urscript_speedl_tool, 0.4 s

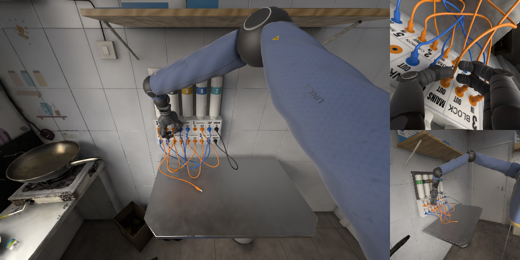R -135 479 749, 9 94 32, -84 25 -49, 7, tips 0 -15 159, 15 15 160, -15 14 160. Base. Head 7 31. Camera 773, 0 52 86, 100 0 0

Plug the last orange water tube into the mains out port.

speedl(in_tool([-0.020, -0.012, 0.008, 0.00, 0.00, 0.00]), a=5)
rq_move(248)
set_thumb([0.000, -0.008, 0.001])
set_index([0.000, 0.008, 0.002])
set_middle([0.000, -0.011, 0.002])
set_base([-0.001, 0.000, 0.001])
set_head([0.00, 0.00])
